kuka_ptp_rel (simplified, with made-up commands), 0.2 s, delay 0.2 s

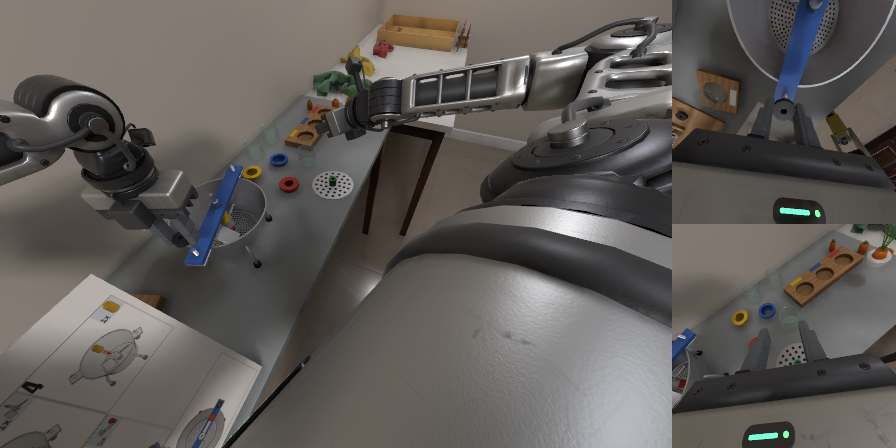R joints 49 90 -67 114 -148 34 65, 495 -441 191, 81 -10 -58, -12 -99 0, 40. L joints 95 5 -98 81 -84 83 30, 439 -41 182, -1 0 -100, -71 -71 1, 27. Torso joints 467. Base. Head -46 52. Camera 92 -54 513, 43 -44 -79, -72 -70 0

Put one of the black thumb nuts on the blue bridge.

L: GRIP(18.5)
